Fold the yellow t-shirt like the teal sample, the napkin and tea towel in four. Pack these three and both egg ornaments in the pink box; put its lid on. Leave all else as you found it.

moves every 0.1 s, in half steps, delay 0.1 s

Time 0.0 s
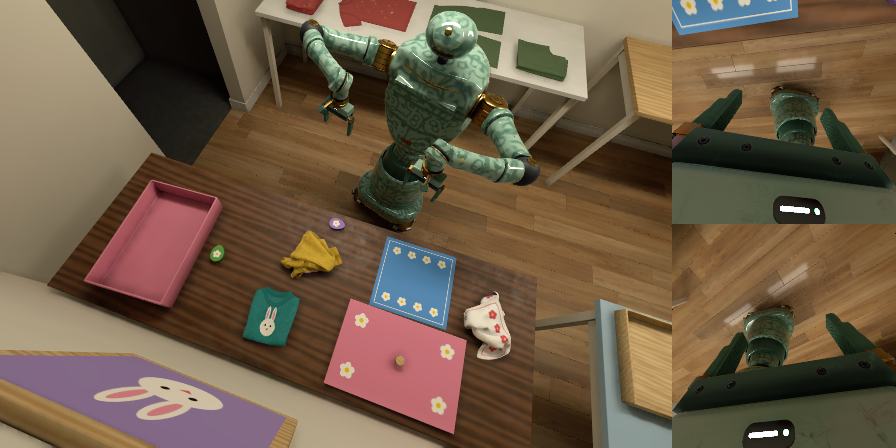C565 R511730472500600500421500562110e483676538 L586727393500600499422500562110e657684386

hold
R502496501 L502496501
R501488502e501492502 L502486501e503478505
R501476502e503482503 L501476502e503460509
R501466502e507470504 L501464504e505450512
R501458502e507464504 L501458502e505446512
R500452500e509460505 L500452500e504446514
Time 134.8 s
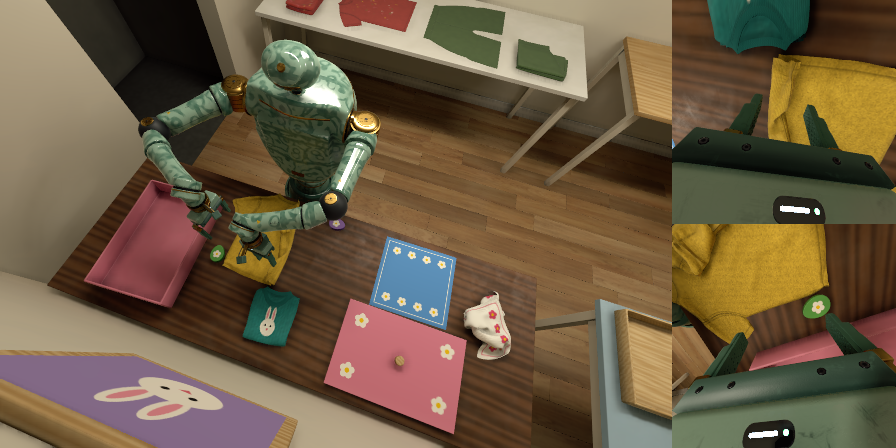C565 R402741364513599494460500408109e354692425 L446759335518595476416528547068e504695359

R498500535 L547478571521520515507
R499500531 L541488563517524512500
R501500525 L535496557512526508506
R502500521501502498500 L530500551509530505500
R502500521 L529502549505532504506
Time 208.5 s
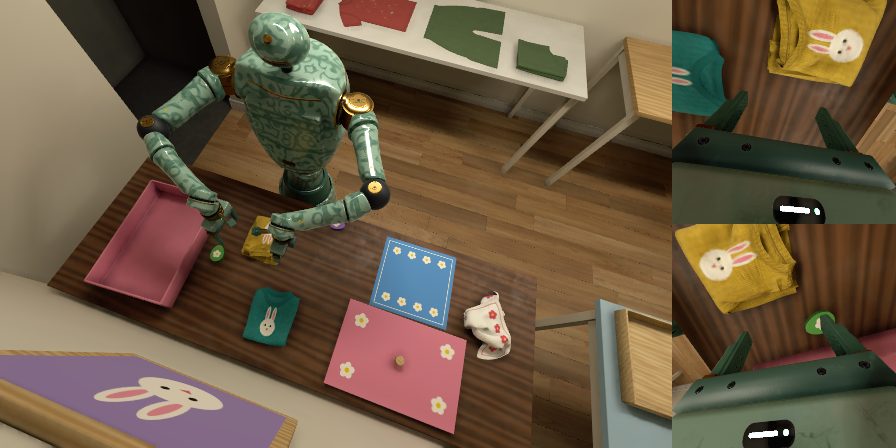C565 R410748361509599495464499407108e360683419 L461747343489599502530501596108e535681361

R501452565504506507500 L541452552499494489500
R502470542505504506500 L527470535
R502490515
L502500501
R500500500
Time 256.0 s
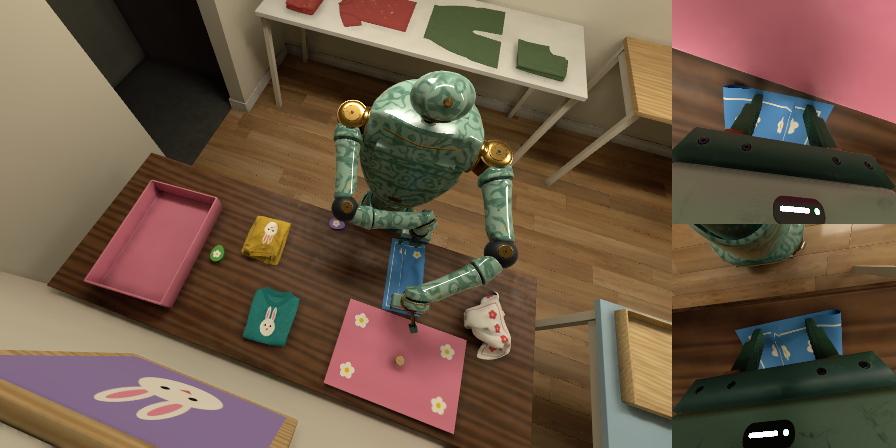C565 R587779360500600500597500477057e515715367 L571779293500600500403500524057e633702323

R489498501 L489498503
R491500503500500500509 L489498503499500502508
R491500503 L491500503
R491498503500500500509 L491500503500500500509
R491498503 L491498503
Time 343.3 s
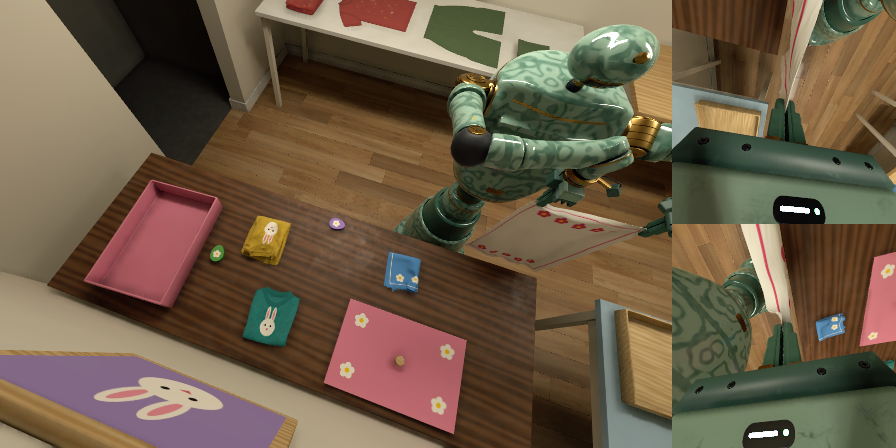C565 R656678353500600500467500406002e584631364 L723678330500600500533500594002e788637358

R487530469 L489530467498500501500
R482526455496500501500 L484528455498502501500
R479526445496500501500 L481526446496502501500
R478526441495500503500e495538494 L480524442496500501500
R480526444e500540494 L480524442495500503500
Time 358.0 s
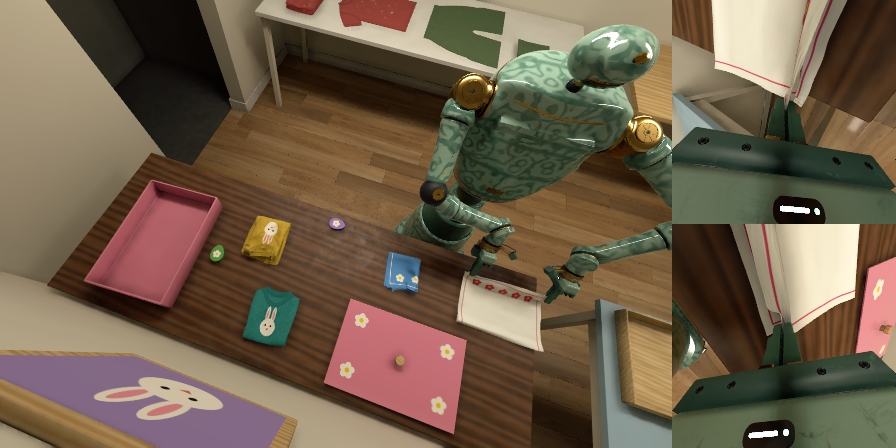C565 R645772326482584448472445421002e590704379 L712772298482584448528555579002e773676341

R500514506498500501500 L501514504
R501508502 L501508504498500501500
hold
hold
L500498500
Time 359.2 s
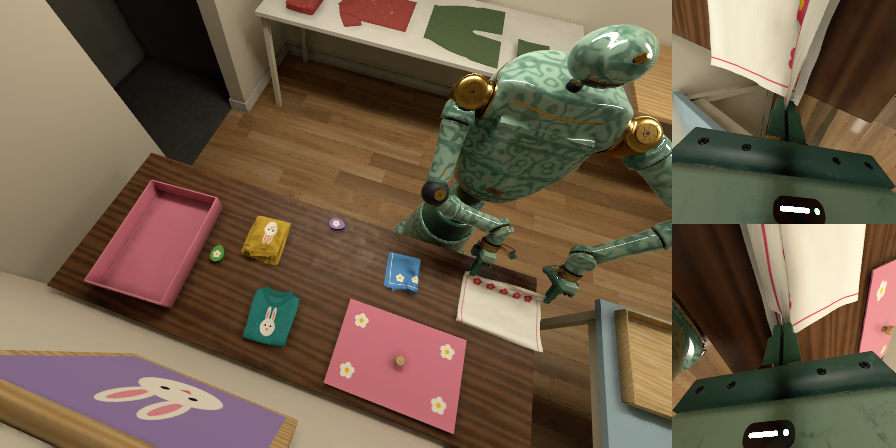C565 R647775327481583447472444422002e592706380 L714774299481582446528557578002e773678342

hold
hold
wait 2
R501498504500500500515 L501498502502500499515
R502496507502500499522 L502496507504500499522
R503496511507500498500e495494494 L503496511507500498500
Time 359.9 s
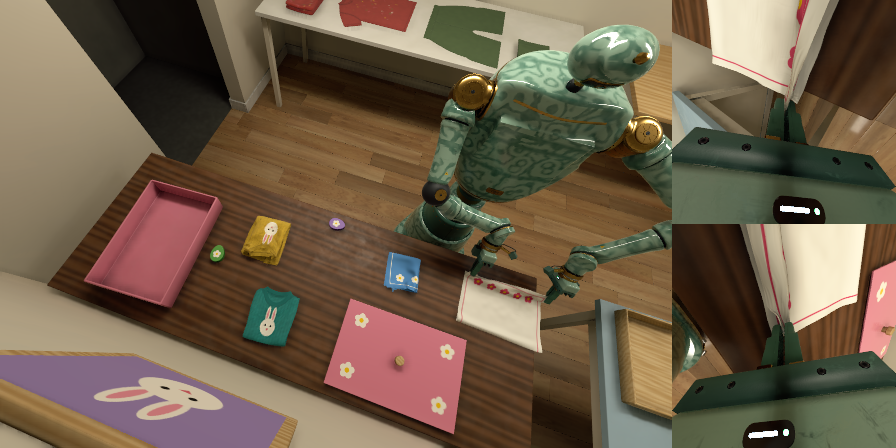C565 R647775327481583447472444422017e593706380 L714774299482583447528556578015e774678343

R504498516509500497500e495492496 L505496516507500496500
R506498523511500497500 L508498523511500497500
R508498528514500496500 L508498528514500496500
R509498532514500496500 L509500532514500494500
R510498530514500494500 L510498530514500494503
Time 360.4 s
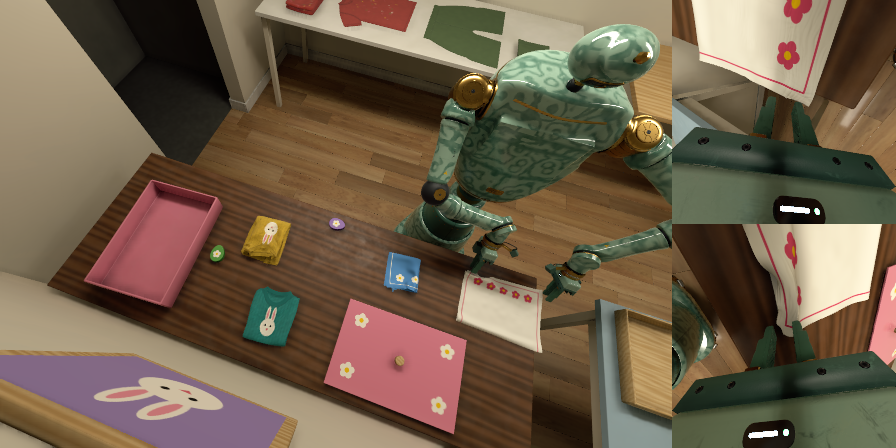C565 R649774332484588455471452417024e592706379 L716774303484588454529548583024e775675343

R508498523514500494500 L508498523516496496503
R502496515514500496505 L504494514513494498504
R495488509512500495500 L504488507513490500500
R492478506512500495507 L506482502515486500505
R488470507511500497500 L506476500515484500500
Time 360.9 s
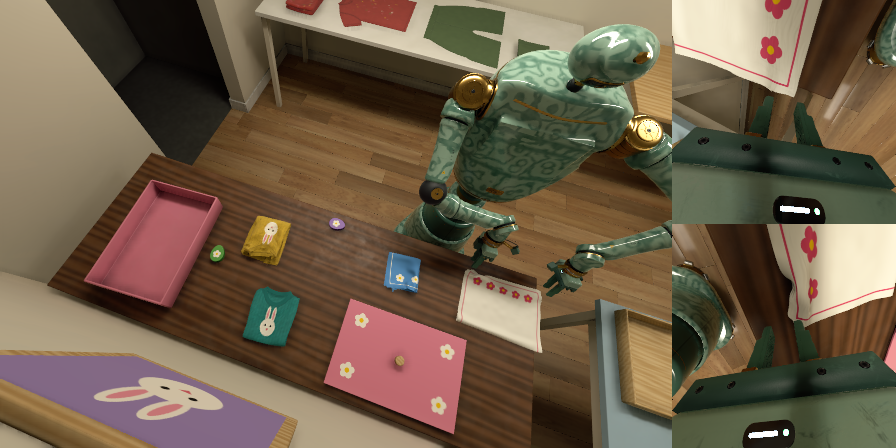C565 R650773337489593466469464412029e590705380 L718773309488593465527537589030e775672342

R484462505511500497504 L507472498513484500504
R479456506512500495500 L510466495513484500500
R475450505512500495503 L509460492513484500505
R472444502511500497500 L509454490513484500500
R473444500511500497500 L507454490512486502500e506470500
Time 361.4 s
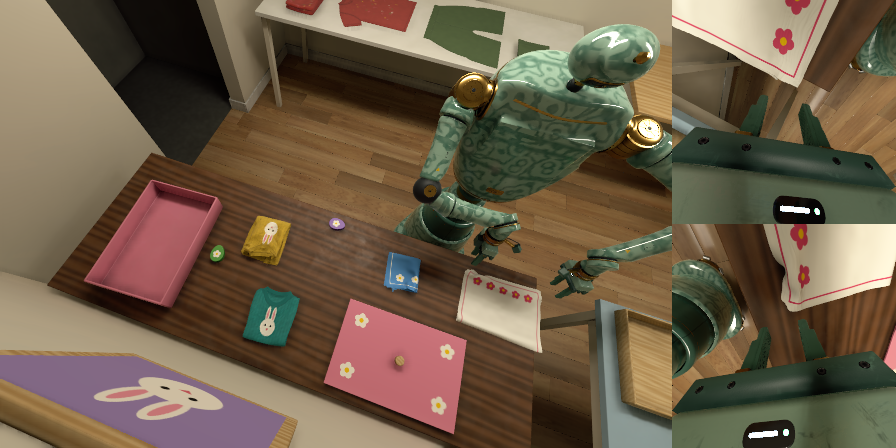C565 R645762339492597476468475409040e582700378 L720765308493597476513525596044e777666342

R483464501 L504470493508492500500
L503490497
hold
hold
hold
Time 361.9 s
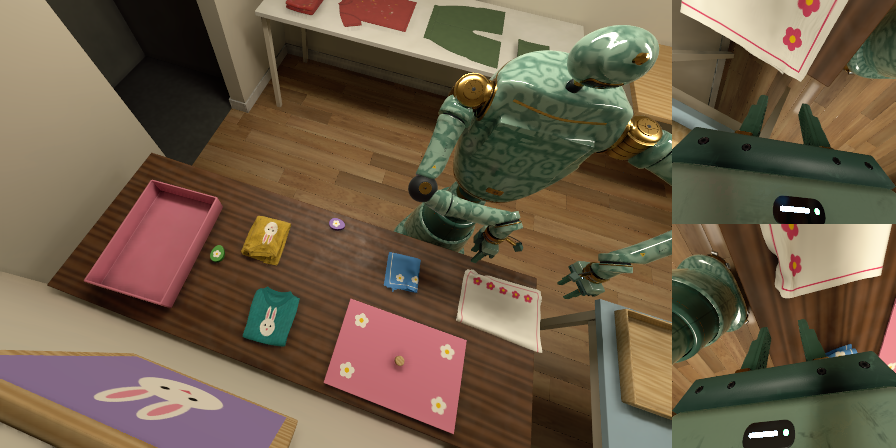C565 R641755339494598481468480407040e578696377 L721758306494598481507519598044e778662342

hold
hold
R500500500
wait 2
R484482505502500499500 L500490494506488506500
R467466511504500499500 L502480488512478514500
R459460512504500499500 L500476485514476517500
R460460513504500499500 L501478484514476515503
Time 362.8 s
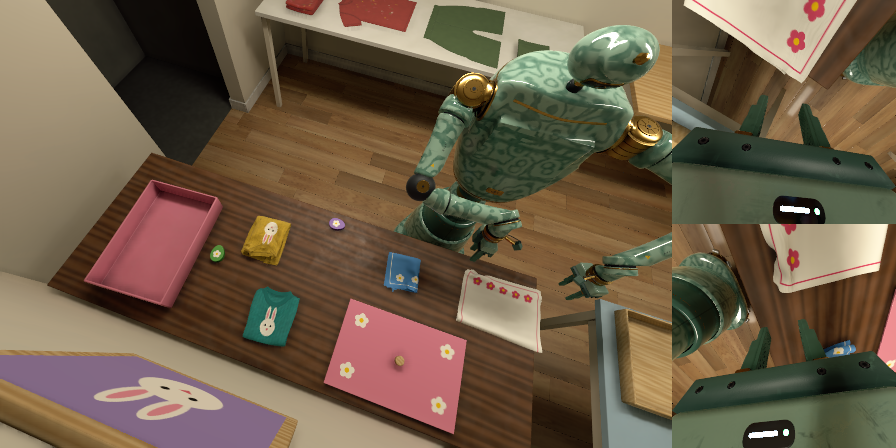C565 R638751340494598482468481407040e574694377 L722756305491598485498515599044e778661343

R460462515504500499500 L499478483514474515500
R459462512504500499500 L499480483514474515500
R459464512504502499500 L499480483514474517500
R460464513504502499500 L499480483516476517500
R460466513504500499500 L498482485516476515500
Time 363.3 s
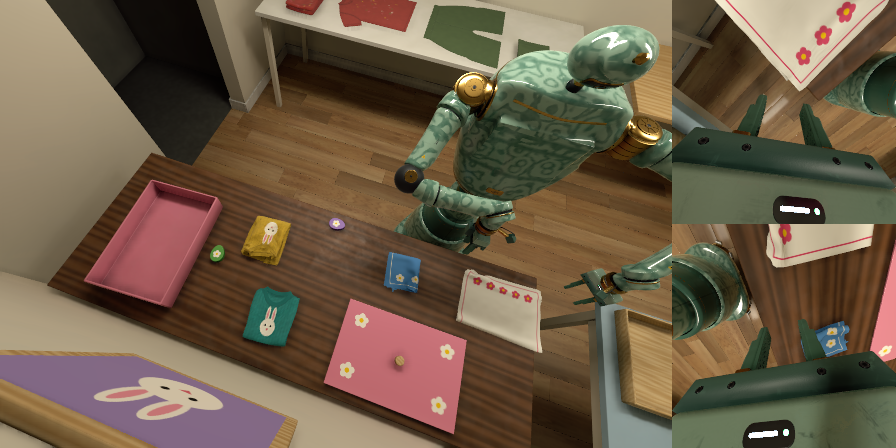C565 R627741343495599486467485407040e563686380 L722751300479598495474500596047e780659344

R459466512504500499500 L496482484514476515503
R459468512504500499500 L495484484514476515500
R458468514504500499500 L495486484514474515500
R459470512504500499500 L493488483516476515500
R459470512505500497500 L493490483517476514500
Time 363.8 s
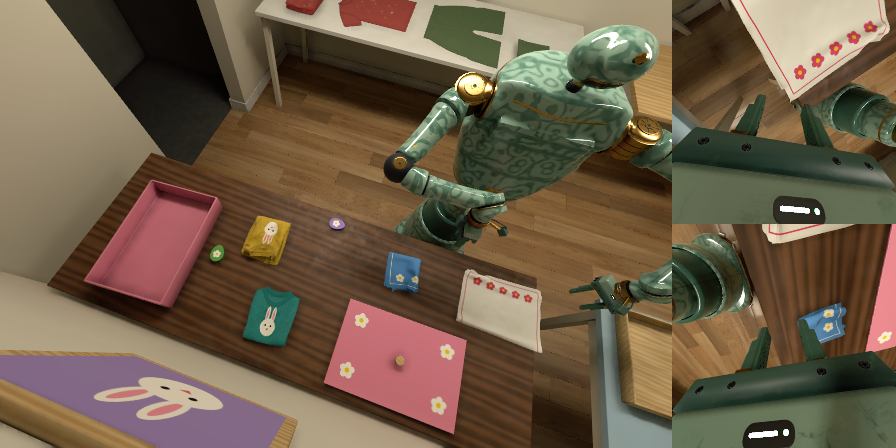C565 R617732347496599489467489406040e554679385 L721747296465594502454481587050e780659344

R459472512505500497500 L495492484519478512500
R458472514504500499500 L494490486522478511500
R458474514504500499500 L492490485524480511500
R459474512504500499500 L492490485524480510503
R459474512504500499500 L491490483522480509500
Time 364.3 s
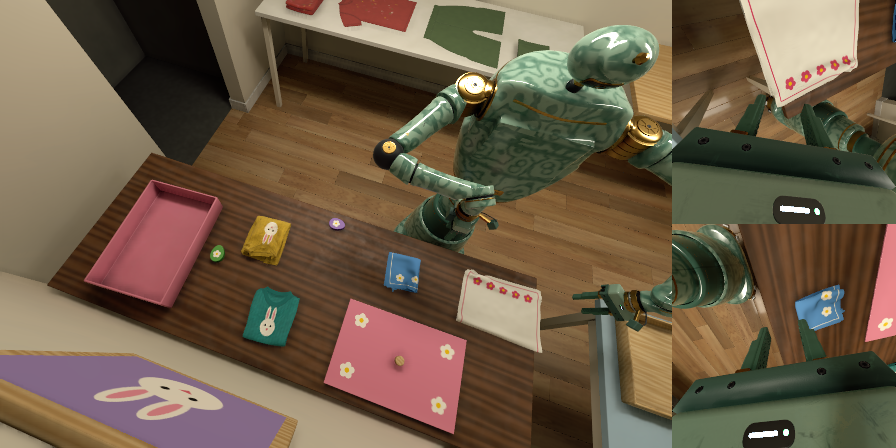C565 R607725350498600493467492406040e545672393 L719744292455589510442462572050e776661340

R457474512504500499500 L491490483522480511500
R457476512504500499500 L491492483524480511500
R457478512504500499500 L493492483524480510500e479524487
R457478512504500499500 L491492483524478510500e480528490
R457478512504500499500 L491494483522480511500e480530492
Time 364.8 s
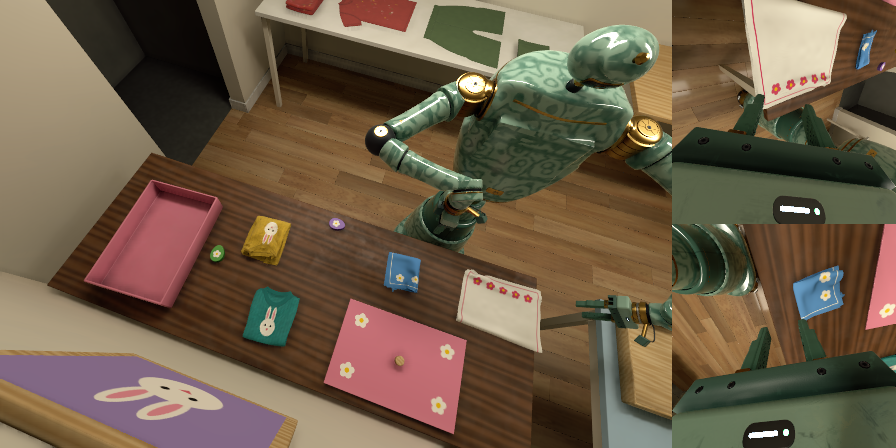C565 R595719353499600496467496406040e539667401 L716742287444580520435442550053e770665336

R457478512504502499500 L489494480522480511500e477536493
R461482511504500499500 L491496483522480509500e476542495
R477488508 L495498490515488507500e484528497
R491496503 L499500498e495510503
hold
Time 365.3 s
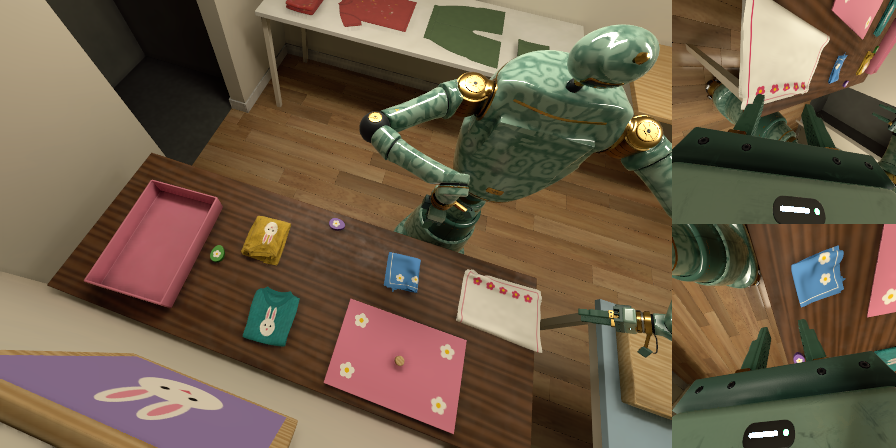C565 R584714356500600500467500405040e535663409 L714741282433570525434428523053e765674334

hold
hold
R500508500e499506498 L500508500e503518505
R500522500e497516495 L500522500e506544508
R500536500e495528494 L499538502e508564509
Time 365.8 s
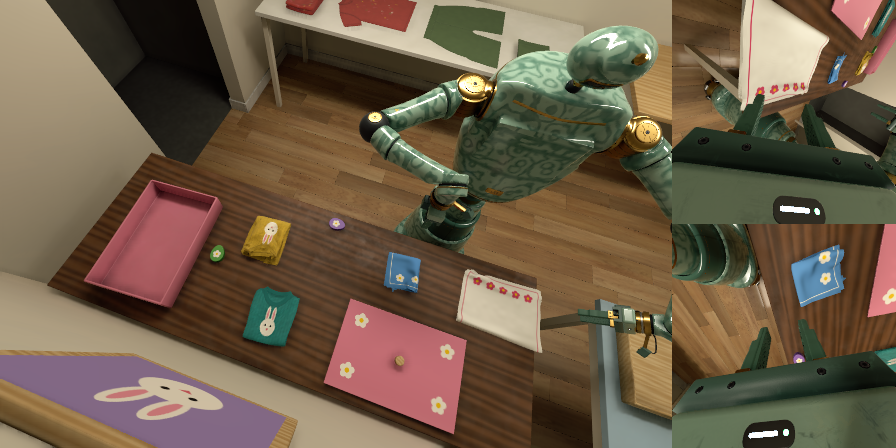C565 R584715356500600500467500405040e535664409 L714742282433570524434428523053e765675334

R500548500e495538494 L500548500e506570508
R500558500e495546494 L500558500e500574506
R500554500e495544494 L499556502e501568504
R500542500e495538494 L500544500e503556503
R501540502502500499500e495538494 L502540501e506552502
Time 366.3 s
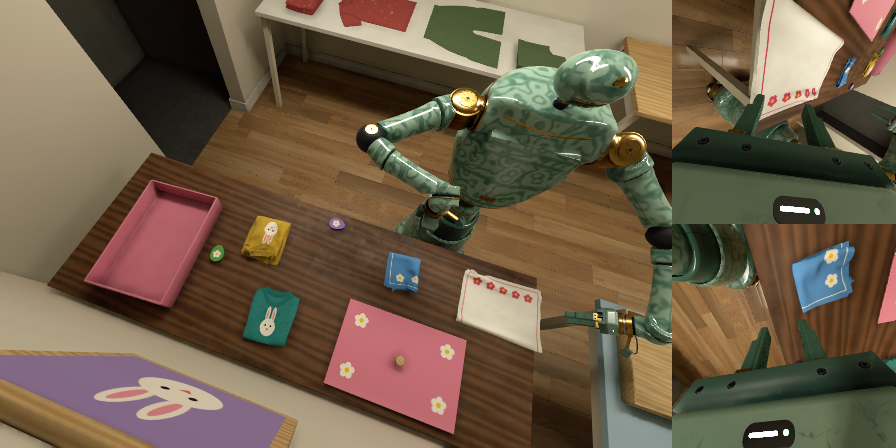C565 R584729356500600500467500405040e533674408 L714756282433570525434428523053e766694336

R501540502e495538494 L499538502e506550502
R500538500500500500500e495536494 L499538502e506548502
R500534500e495534496 L500536500e506546502
R499536502e493534496 L500534500e506548502
R499532502e494534494 L499530502e510548503
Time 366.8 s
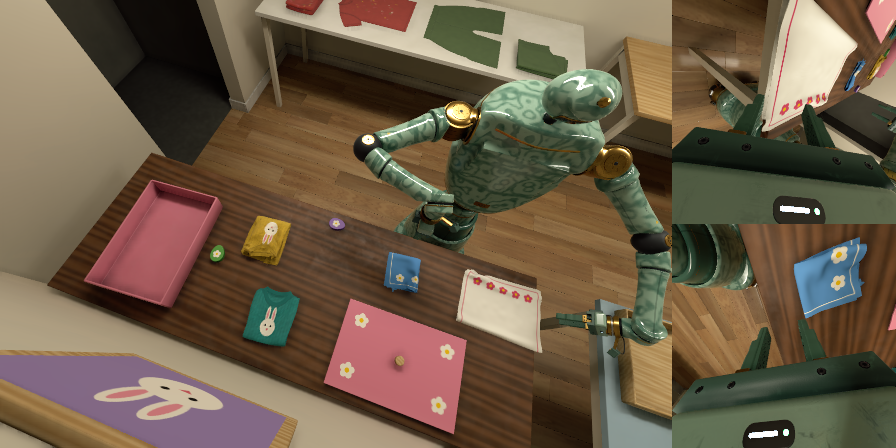C565 R584739356500600501467501405040e532684406 L714766282433570524434428523053e767707337

R499518502e494524494 L500516500e511536504
Re497508497 Le505518504
R501498502
hold
hold
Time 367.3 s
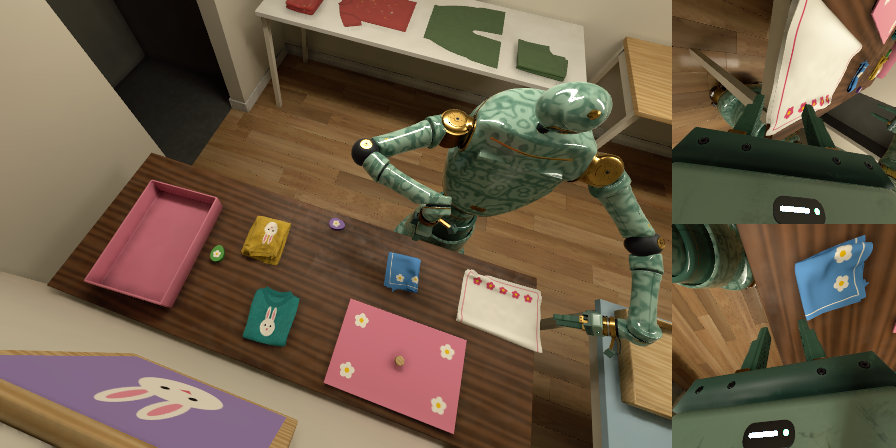C565 R584742356500600500467501405040e531688406 L714769282433570524434428523053e769714337

hold
R500500500 L493512504
L486524506
L484528505500498500500
L482526505
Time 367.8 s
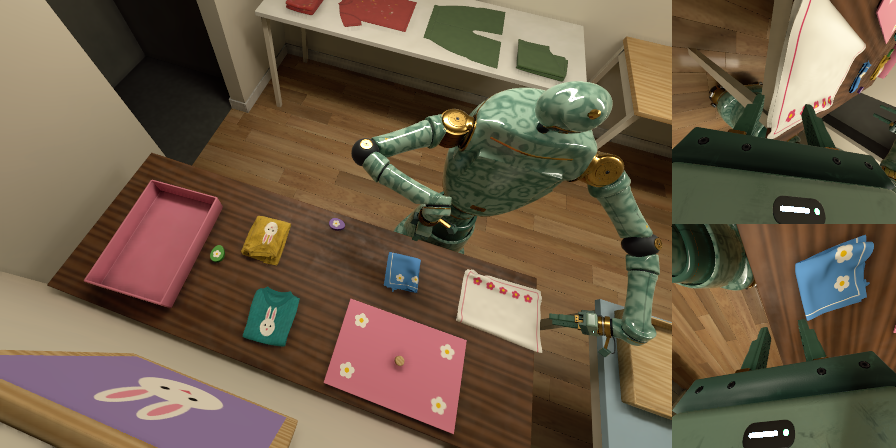C565 R584742356500600501467501405040e531688405 L712773283433570524434428523053e768716337

L482520505
L484514505500500500497
L483512507
L481510509
L481508507
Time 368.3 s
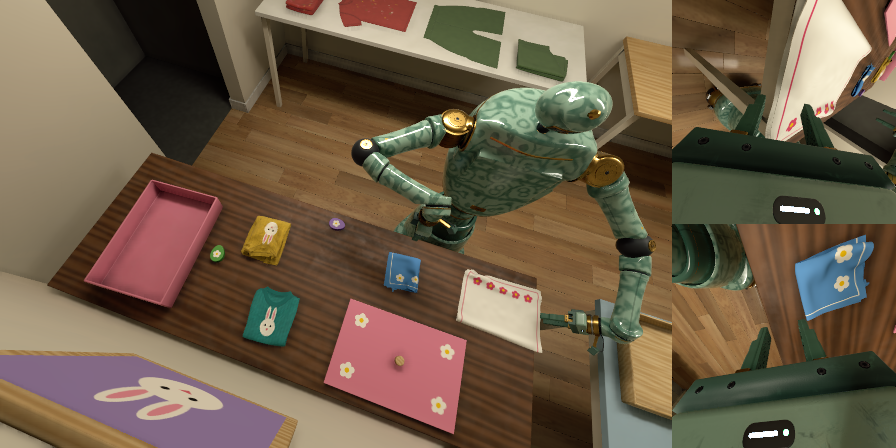C565 R584742356500600501467501405040e531688405 L707778284432569524434428523050e766719337

L483506507
L488502505
hold
hold
hold
L502500501498500499490
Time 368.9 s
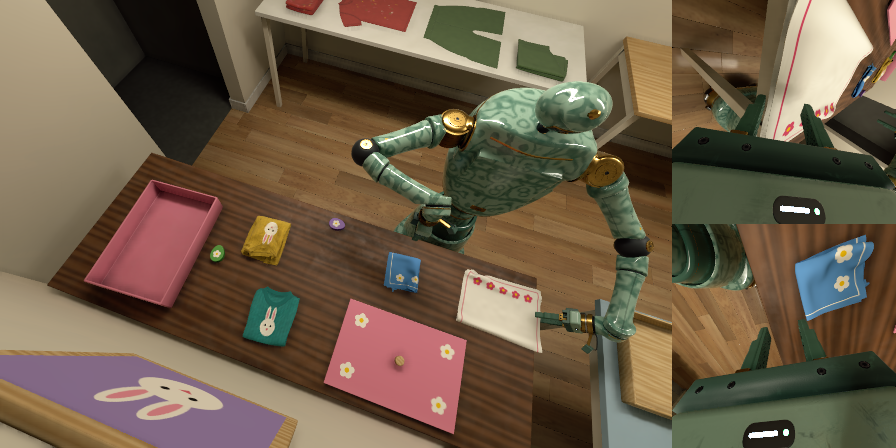C565 R584742356500600501467501405040e531688405 L704779285432570524434428523050e765720338

hold
L500500500500500500500
hold
L500498500500500500490
hold
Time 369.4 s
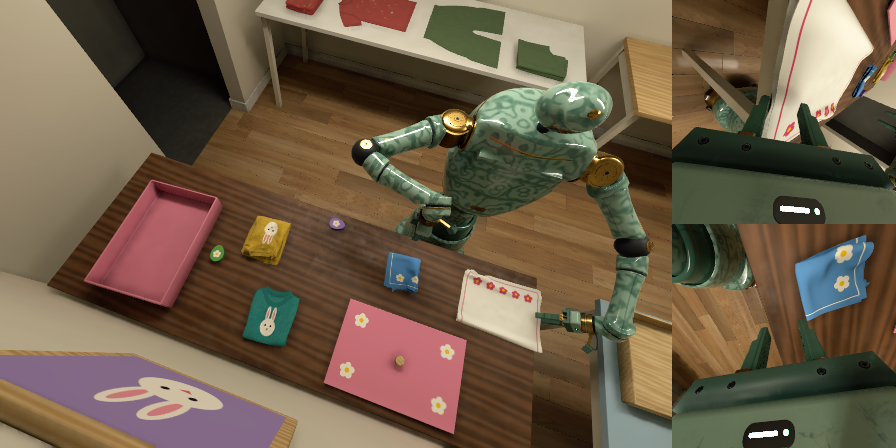C565 R584742356500600501467501405040e531688405 L704779285432570524434428523040e765720338

hold
L499500502
L499500502500500500490
hold
hold
